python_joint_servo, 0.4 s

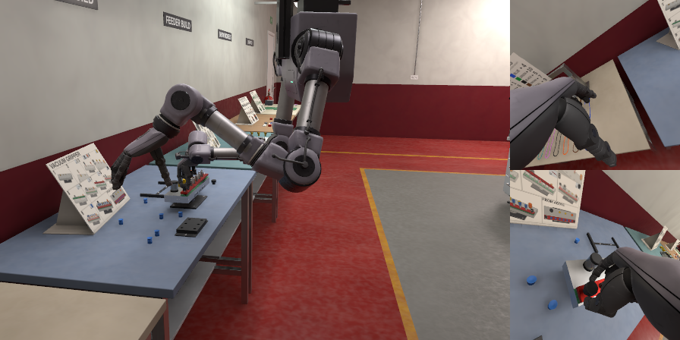R joints 2 -4 89 -38 -76 67, 448 -333 124, -1 0 -100, 46 -89 -1, 16, tips 15 25 124, 22 68 126, 5 44 73, -11 40 66, -27 38 59. L joints 10 30 120 26 -90 14, 498 376 336, 0 0 -100, -100 0 0, 96, tips 15 12 123, 26 -105 124, 5 -106 125, -16 -106 122, -40 -102 103. Torso joints 689. Base. Camera 327 1387 615, -10 -97 -24, -100 10 1
right.servo_j([0.030, -0.073, 1.560, -0.657, -1.318, 1.167])
right.gripper.move(0.016)
right.move_thumb(0.015, 0.025, 0.124)
right.move_index(0.022, 0.068, 0.126)
right.move_middle(0.005, 0.044, 0.073)
right.move_ring(-0.011, 0.040, 0.066)
right.move_little(-0.027, 0.038, 0.059)
left.servo_j([0.176, 0.517, 2.093, 0.458, -1.566, 0.250])
left.gripper.move(0.096)
left.move_thumb(0.015, 0.012, 0.123)
left.move_index(0.026, -0.105, 0.124)
left.move_middle(0.005, -0.106, 0.125)
left.move_ring(-0.016, -0.106, 0.122)
left.move_little(-0.040, -0.102, 0.103)
torso.move(0.689)
base.move(0.000, 0.000, 0.000)

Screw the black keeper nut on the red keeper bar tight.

right.servo_j([-0.102, 0.161, 1.779, 0.035, -1.044, 0.206])
right.move_ring(-0.011, 0.040, 0.065)
right.move_little(-0.027, 0.037, 0.060)
left.servo_j([0.178, 0.514, 2.093, 0.455, -1.566, 0.248])
